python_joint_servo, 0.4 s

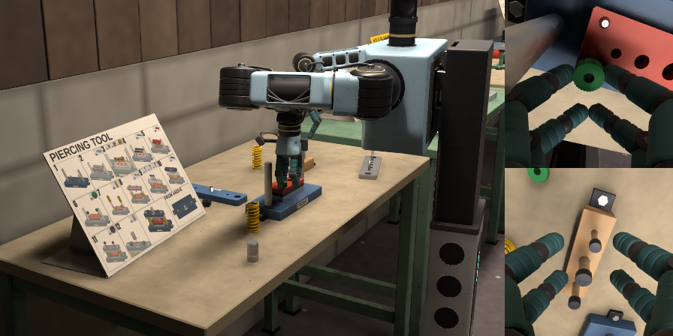R joints 81 82 -88 107 -93 83 18, 423 -399 119, 0 1 -100, -99 -13 0, 38, tips 19 -27 131, 19 27 131, -19 27 131, -19 -27 131. L joints 92 15 -107 112 -95 74 15, 333 -14 83, 0 0 -100, 13 -99 0, 21, tips 19 18 131, 19 -19 131, -19 -8 128, -19 7 128. Torso joints 740. Base. Camera -237 1608 665, 37 -88 -30, -92 -38 -1
right.servo_j([1.411, 1.428, -1.541, 1.871, -1.629, 1.451, 0.315])
right.gripper.move(0.038)
right.move_thumb(0.019, -0.027, 0.131)
right.move_index(0.019, 0.027, 0.131)
right.move_middle(-0.019, 0.027, 0.131)
right.move_ring(-0.019, -0.027, 0.131)
left.servo_j([1.603, 0.263, -1.862, 1.960, -1.651, 1.297, 0.263])
left.gripper.move(0.021)
left.move_thumb(0.019, 0.018, 0.131)
left.move_index(0.019, -0.019, 0.131)
left.move_middle(-0.019, -0.008, 0.128)
left.move_ring(-0.019, 0.007, 0.128)
torso.move(0.740)
base.move(0.000, 0.000, 0.000)

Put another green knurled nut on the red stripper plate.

right.servo_j([1.411, 1.429, -1.541, 1.872, -1.629, 1.451, 0.314])
right.gripper.move(0.039)
left.servo_j([1.583, 0.240, -1.841, 1.924, -1.652, 1.316, 0.736])
left.gripper.move(0.029)
left.move_thumb(0.019, 0.021, 0.131)
left.move_index(0.019, -0.023, 0.131)
left.move_middle(-0.019, -0.012, 0.128)
left.move_ring(-0.019, 0.011, 0.128)
